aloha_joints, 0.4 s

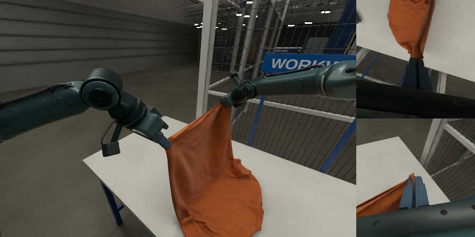R joints 121 22 -146 64 122 -14 173, 756 -218 1213, 82 20 -54, 43 -83 35, 3. L joints 95 41 -74 118 91 -74 39, 428 37 1212, 28 -48 -83, 68 71 -18, 3. Torso joints 500. Base. Head 0 28. Camera 120 0 1456, 88 0 -47, 0 -100 0
[1.654, 0.707, -1.285, 2.054, 1.590, -1.283, 0.680, 0.03, 2.113, 0.388, -2.550, 1.111, 2.124, -0.251, 3.026, 0.02, 0.500, 0.000, 0.000, 0.000, 0.001, 0.488]

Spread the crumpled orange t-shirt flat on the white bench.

[1.573, 0.772, -1.306, 2.017, 1.582, -1.248, 0.555, 0.00, 2.000, 0.288, -2.533, 0.971, 2.139, -0.279, 3.021, 0.01, 0.500, 0.000, 0.000, 0.000, 0.001, 0.489]
